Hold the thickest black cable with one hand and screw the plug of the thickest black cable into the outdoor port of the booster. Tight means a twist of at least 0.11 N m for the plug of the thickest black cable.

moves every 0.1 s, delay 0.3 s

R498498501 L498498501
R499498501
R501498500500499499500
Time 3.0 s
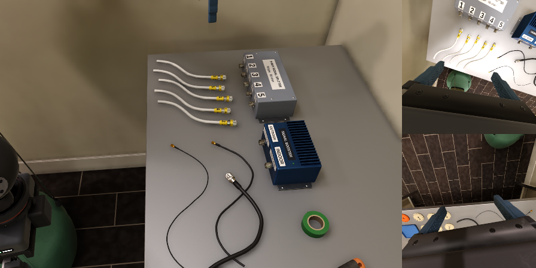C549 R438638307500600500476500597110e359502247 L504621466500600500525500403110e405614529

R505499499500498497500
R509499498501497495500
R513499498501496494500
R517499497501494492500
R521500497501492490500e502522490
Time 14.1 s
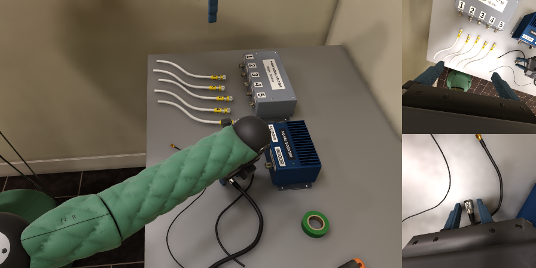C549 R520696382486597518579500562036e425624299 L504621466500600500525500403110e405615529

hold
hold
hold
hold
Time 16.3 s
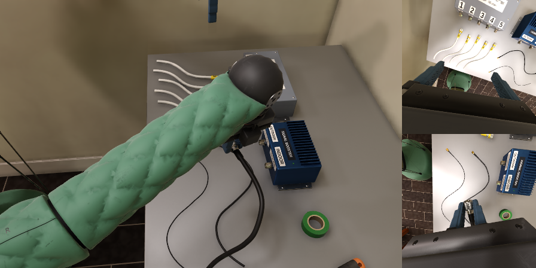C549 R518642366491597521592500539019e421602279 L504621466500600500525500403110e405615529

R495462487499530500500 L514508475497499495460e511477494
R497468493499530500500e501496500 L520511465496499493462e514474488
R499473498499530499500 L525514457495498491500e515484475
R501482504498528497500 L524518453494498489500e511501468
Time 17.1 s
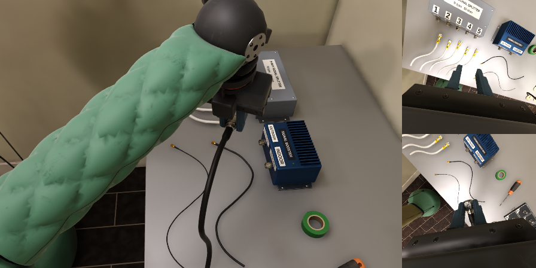C549 R516613354511597520592498461019e414593268 L516629446514599494527490404032e411606524

R507515524485521486500 L493537469490497476500e476549499
R508523527483521487500 L488540472490497474500
R509529528483522488500 L486540473490496473500
R510536530483522490500e534512549 L484541473489496474500
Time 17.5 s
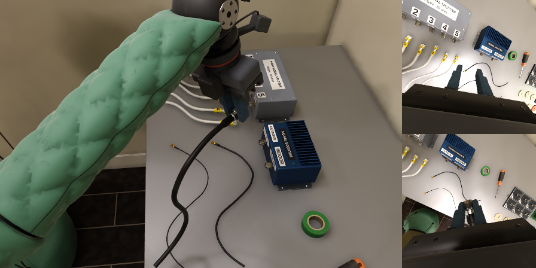C549 R519614360530595502571478433019e417593271 L521641430538591486526474407032e406620519

R510538531484521492500e536497550 L484539476488497477500
R511540532485519494500e539482553 L483539480488498481500
R512542534486518495500e541475560 L483538484488498484500
R513543534487515496500e539473565 L486531491489498490500
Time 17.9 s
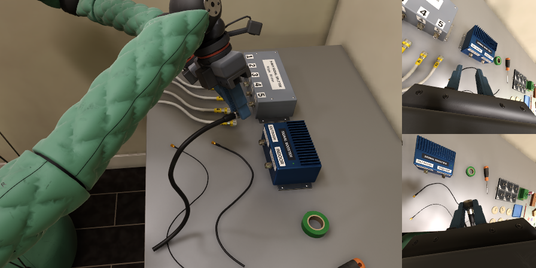C549 R523626372542585469542452423019e428599286 L517658418568569478518454413032e393643520

R514545534489512497500e536475571 L487526495491499494500
R513546532491509498500e529486571 L491517498493499497500
R512546530492507499500e523499572 L494511499496500498500
R510548527494505499500e515516566 L497504499498500499500
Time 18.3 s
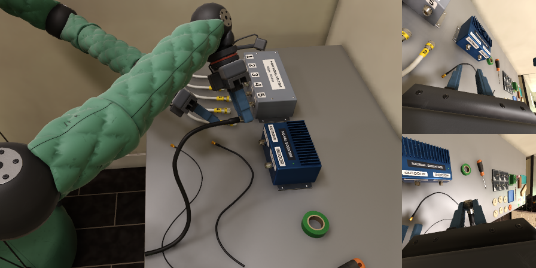C549 R528644385537573443518434427019e442589309 L511674411582549471509439422032e377661516

R509546524496504499500
R505547519498502500500
R503543515499501500500 L498498500
R501535510
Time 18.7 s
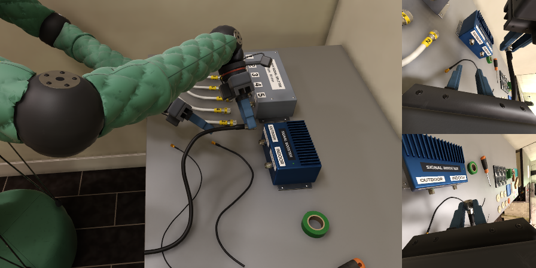C549 R533664397532564430508425435019e451586334 L509680411584544468508433426032e371667514

R500527507
R499518504
R499511502
R499504502
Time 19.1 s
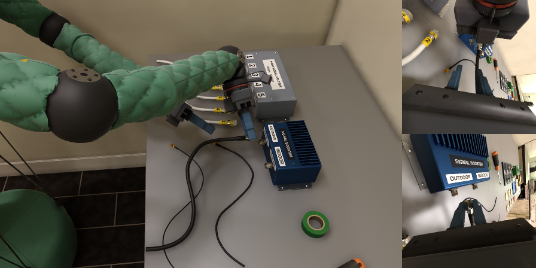C549 R536682404530562428506423436019e451596348 L509679410584544469508433426032e371667514

L499498501
hold
hold
L498499501
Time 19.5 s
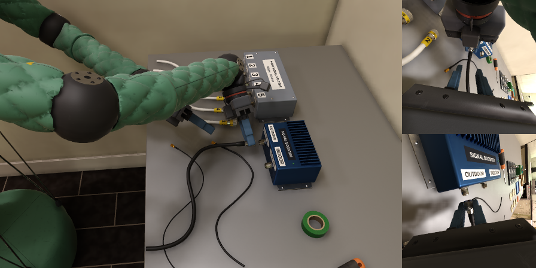C549 R536688405530562428506423436019e450600351 L509679410584544469508433426032e371667514

hold
L498498501
L497497501
hold
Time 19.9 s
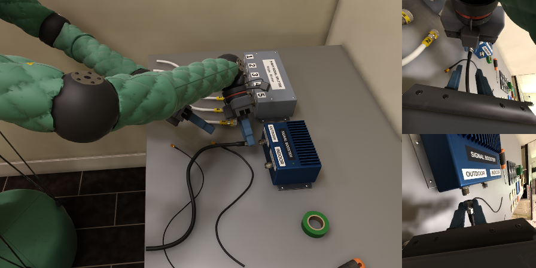C549 R536688405530563428506423436019e450600351 L509680411584544469508433426032e371667514

hold
hold
R500498501 L502500500
R502498501 L507502498
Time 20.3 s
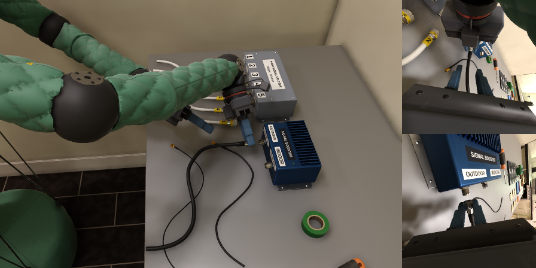C549 R536688405530563428506423436019e450600351 L509679411584544469508433426032e371667514

R504498501 L513506495
R505498500 L518508492
R505498500 L521510490500500501500
R504497500 L522510491e520488481
R503497501500499500500 L520509492
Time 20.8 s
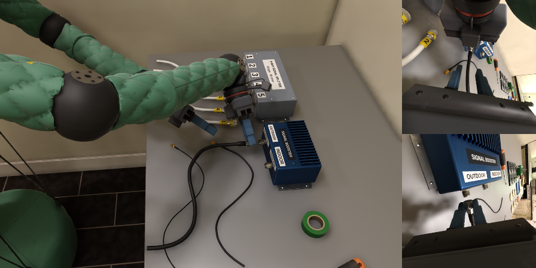C549 R537688405530563428506423436019e450600352 L512681410584544469508433426032e372667512

R503497501 L517508494
R502497501 L513505495
R503498501 L510504496
R502498501 L506503497
